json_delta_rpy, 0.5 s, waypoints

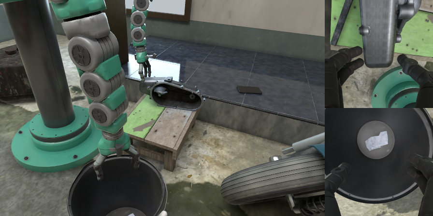R 574 -390 350, 1 0 -100, 70 71 1, 99, tips 0 -58 146, 12 57 147, -12 57 147. L 428 270 357, 18 -6 -98, 3 -100 6, 58, tips 0 41 145, 12 -35 147, -12 -34 147. Camera 826 -808 903, -22 80 -55, 96 28 3

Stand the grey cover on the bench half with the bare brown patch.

{"right": {"position": {"x": -20.0, "y": 58.4, "z": 8.8}, "rotation": {"roll": 0.6, "pitch": -0.8, "yaw": 21.0}, "grip": 0.80, "thumb": {"thumb_x": 0.0, "thumb_y": -1.3, "thumb_z": -0.2}, "index": {"index_x": 0.0, "index_y": 1.0, "index_z": -0.1}, "middle": {"middle_x": 0.0, "middle_y": 1.0, "middle_z": -0.1}}, "left": {"position": {"x": 84.8, "y": -1.1, "z": 31.2}, "rotation": {"roll": 2.0, "pitch": 6.6, "yaw": 1.6}, "grip": 0.79, "thumb": {"thumb_x": 0.0, "thumb_y": 19.5, "thumb_z": 0.2}, "index": {"index_x": 0.0, "index_y": -22.0, "index_z": 0.2}, "middle": {"middle_x": 0.0, "middle_y": -24.3, "middle_z": 0.3}}}
